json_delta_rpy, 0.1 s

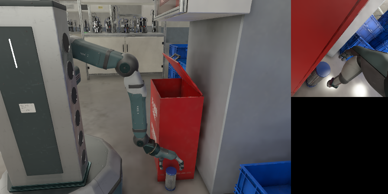R -10 -535 171, 3 -21 -98, -24 -95 20, 84, tips 15 -2 124, 21 96 125, 4 96 125. Camera -716 -330 838, 93 -9 -36, -10 -99 0

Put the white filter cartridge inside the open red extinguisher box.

{"arm": {"position": {"x": 1.9, "y": -1.1, "z": -1.9}, "rotation": {"roll": 0.3, "pitch": 0.0, "yaw": 0.2}}}
